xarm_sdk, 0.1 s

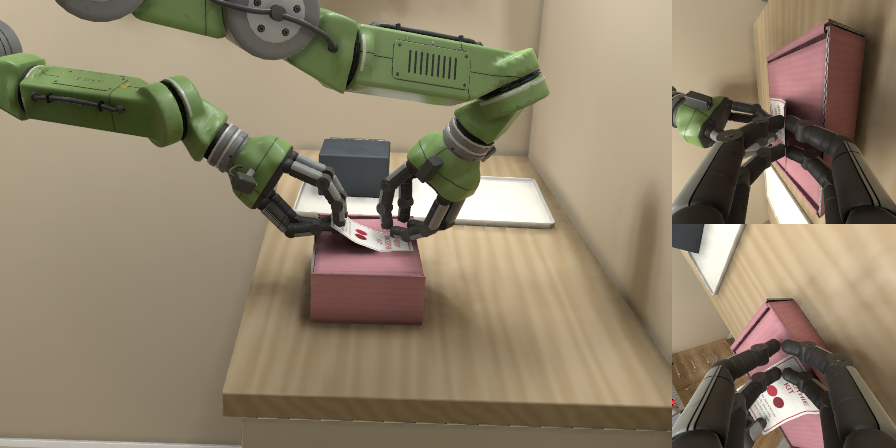R 579 -70 79, -28 49 -83, 42 -72 -56, 1, tips 18 -11 146, 18 6 144, -18 5 145, -18 -11 146. L 483 -74 97, 77 -38 -51, -46 23 -86, 0, tips 19 6 144, 18 -6 145, -18 -3 144, -18 9 142. Base. Camera 119 -1111 481, 31 89 -34, 95 -32 3
right.set_servo_cartesian([579.3, -69.7, 79.1, -145.9, -0.1, 30.1])
right.set_gripper_position(4)
right.move_thumb(18.4, -11.1, 146.4)
right.move_index(18.4, 5.5, 144.0)
right.move_middle(-18.4, 4.9, 144.6)
right.move_ring(-18.4, -10.8, 146.4)
left.set_servo_cartesian([483.3, -73.8, 97.0, -120.9, 0.2, -116.1])
left.set_gripper_position(0)
left.move_thumb(18.5, 6.3, 144.5)
left.move_index(18.4, -5.6, 144.8)
left.move_middle(-18.4, -3.3, 144.5)
left.move_ring(-18.4, 8.8, 142.3)
base.move(0.0, 0.0, 0.0)

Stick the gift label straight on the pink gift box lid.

right.set_servo_cartesian([575.1, -66.8, 71.0, -145.1, 0.4, 30.1])
right.set_gripper_position(96)
right.move_thumb(18.4, -11.2, 146.1)
right.move_index(18.4, 19.5, 150.0)
right.move_middle(-18.4, 16.9, 148.6)
right.move_ring(-18.4, -10.9, 146.4)
left.set_servo_cartesian([483.6, -73.4, 96.8, -121.0, 0.1, -116.2])
left.set_gripper_position(1)
left.move_thumb(18.5, -2.9, 139.8)
left.move_index(18.4, 3.8, 140.7)
left.move_middle(-18.4, 2.8, 141.8)
left.move_ring(-18.4, 1.1, 138.9)
